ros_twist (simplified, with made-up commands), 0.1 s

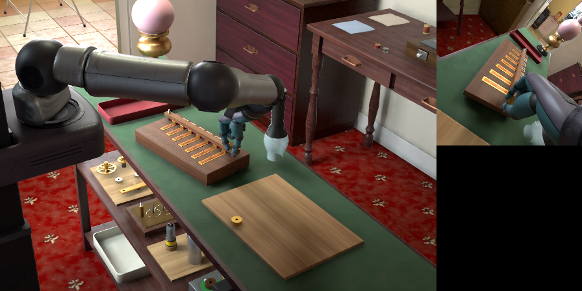R 540 6 80, -1 -1 -100, -11 99 -1, 3, tips 15 32 124, 16 57 125, 6 43 74, -10 40 66, -21 39 60. Base. Camera -311 -1161 940, 49 71 -51, 83 -56 2

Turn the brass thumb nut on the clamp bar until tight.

twist: {linear: {x: 0.014, y: 0.005, z: 0.044}, angular: {x: 0.00, y: 0.00, z: 0.00}}
gripper: {position: 0.021}
thumb: {thumb_x: 0.000, thumb_y: 0.000, thumb_z: 0.000}
index: {index_x: -0.003, index_y: 0.028, index_z: 0.001}
middle: {middle_x: 0.000, middle_y: 0.000, middle_z: 0.000}
ring: {ring_x: 0.000, ring_y: 0.000, ring_z: 0.000}
little: {little_x: 0.000, little_y: 0.000, little_z: 0.000}
cmd_vel: {linear: {x: 0.000, y: 0.000}, angular: {z: 0.00}}
